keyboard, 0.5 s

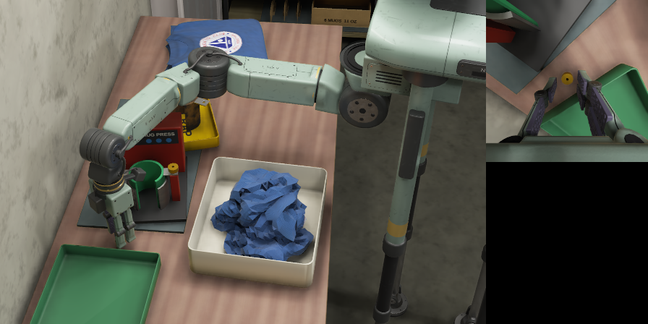R -299 1311 1190, 0 100 0, 68 0 -74, 36. Base. Camera 1354, -1 68 73, 100 2 0

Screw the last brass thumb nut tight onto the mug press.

> f2 q4
